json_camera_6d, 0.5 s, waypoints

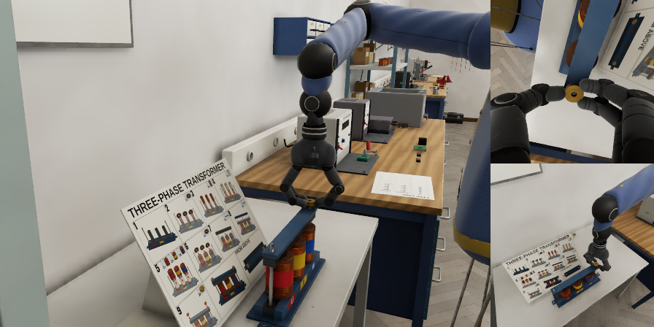R 167 108 1121, -1 97 25, -98 -5 17, 18, tips 0 -21 157, 15 20 158, -15 19 158. Base. Camera 551, 1 -97 -26
{"arm": {"position": [0.167, 0.108, 1.121], "rotation": [-0.175, 0.246, -0.953, -0.985, -0.049, 0.168], "gripper": 0.018, "thumb": [0.000, -0.021, 0.157], "index": [0.015, 0.020, 0.158], "middle": [-0.015, 0.019, 0.158]}, "base": [0.000, 0.000, 0.000]}

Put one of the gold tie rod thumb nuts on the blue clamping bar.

{"arm": {"position": [0.167, 0.109, 1.120], "rotation": [-0.135, 0.251, -0.959, -0.991, -0.046, 0.128], "gripper": 0.022, "thumb": [0.000, -0.024, 0.157], "index": [0.015, 0.022, 0.159], "middle": [-0.015, 0.021, 0.158]}, "base": [0.000, 0.000, 0.000]}
